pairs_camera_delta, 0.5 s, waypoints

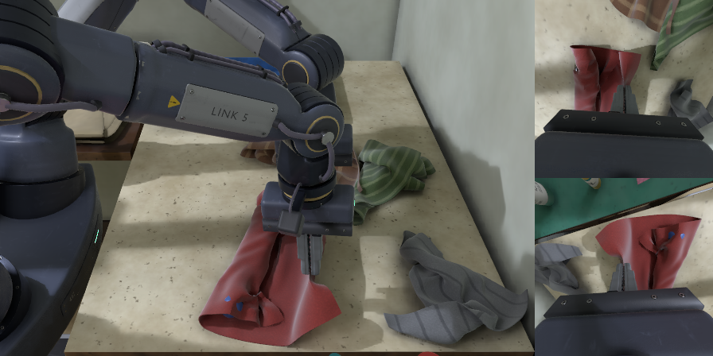R 59 116 744, 8 81 58, -98 -4 19, 2. L 76 30 868, 8 81 58, 99 0 -13, 2. Base. Camera 611, 0 -81 -59

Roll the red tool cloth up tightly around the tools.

R: position x=-48 y=-17 z=-8 rotation rx=-1.5 ry=+5.4 rz=-5.6 grip=+1 | L: position x=-41 y=-16 z=-7 rotation rx=-0.6 ry=+6.3 rz=-4.8 grip=+1 | base forward=+1 left=+0 turn_left=+0.0
